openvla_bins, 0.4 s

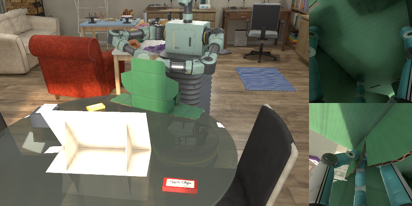R -107 -44 1822, -18 98 3, 89 17 -43, 0, tips 0 -10 145, 4 3 146, -5 3 145. L 31 -1 1808, 2 91 41, -47 37 -80, 142, tips 0 82 146, 71 -41 147, -72 -41 147. Base. Camera 762, -2 -91 -41

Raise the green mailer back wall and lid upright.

128 129 128 128 128 128 59 128 128 128 128 128 128 128 128 129 127 124 126 128 128 128 239 128 127 128 127 128 127 129 128 129 128 128 128
